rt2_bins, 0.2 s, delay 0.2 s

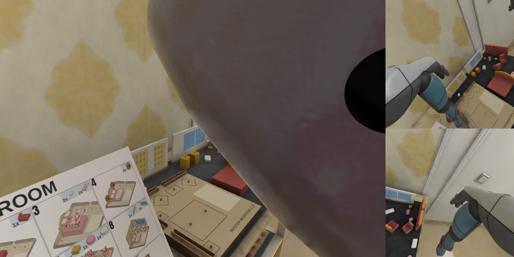R 692 -59 1172, 0 0 -100, 100 0 0, 119, tips 21 -14 152, 30 130 154, 6 130 155. L 464 449 1229, 0 0 -100, -100 0 0, 119, tips 22 14 152, 30 -130 154, 6 -130 154. Base. Camera -36 750 1287, 81 -48 -34, -50 -87 5

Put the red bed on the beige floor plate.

0 128 128 128 128 128 128 0 128 128 128 128 128 128 128 128 128 128 128 128 128 128 128 0 128 128 128 128 128 128 128 128 128 124 146 133
